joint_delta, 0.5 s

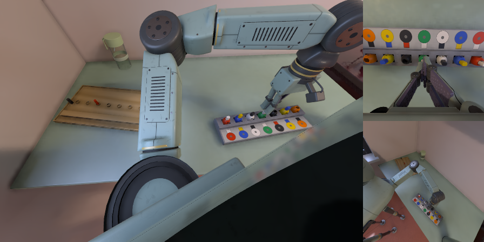R joints 19 113 77 105 64 95 67, 326 -441 83, 0 0 -100, 26 96 0, 0. Torso joints 603. Base. Head -27 57. Camera 219 -32 428, 48 -24 -84, -45 -89 0

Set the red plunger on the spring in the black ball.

R491506489498492508500518 T501 B500500500
